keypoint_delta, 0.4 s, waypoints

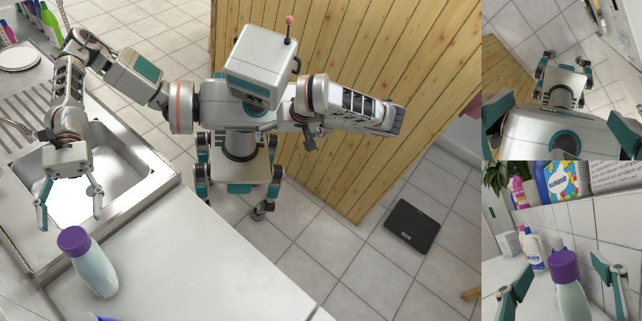R -304 639 311, 30 12 -95, -95 0 -30, 95. L 197 680 619, -3 95 32, -100 -1 -6, 144. Camera 947, 8 79 61, 99 -10 0

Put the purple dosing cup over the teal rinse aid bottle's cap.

R483479555501502500501502500 L500499500501501500501501500
